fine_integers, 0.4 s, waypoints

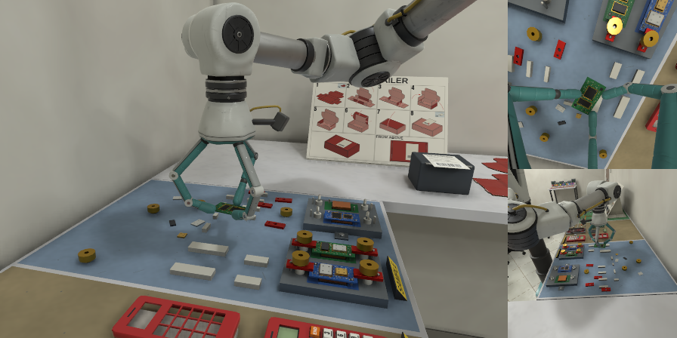R 459 -171 44, 0 -3 -100, 23 97 -3, 40, tips 0 -28 168, 21 13 167, -23 14 167. Base. Camera 308 315 298, 21 -93 -30, -97 -22 2
45862,-17147,4388,3646,31183,-444,3989,0,-2791,16753,2098,1301,16695,-2258,1375,16699,0,0,0

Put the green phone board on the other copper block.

34361,-28456,4428,1611,31418,-845,3622,0,-2442,16642,2162,1026,16674,-2319,1166,16683,-6,10,0
